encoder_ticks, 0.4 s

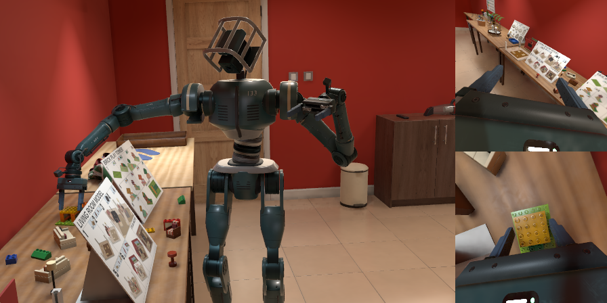R joints 42 82 -71 61 -69 43 -31, 407 -660 60, 36 -1 -93, 0 -100 0, 71. L joints 11 42 32 136 -98 75 -3, 417 281 433, 80 -56 -22, -57 -82 3, 110. Torso joints 462. Base. Camera 2032 313 672, -96 -18 -22, -18 98 -4
2529,2976,1235,2742,1261,2539,1693,71,2169,2523,2414,3594,937,2899,2010,110,462,0,0,2048

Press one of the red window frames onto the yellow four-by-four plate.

2532,2990,1237,2756,1259,2545,1698,76,2167,2522,2416,3594,938,2899,2009,110,462,0,0,2048
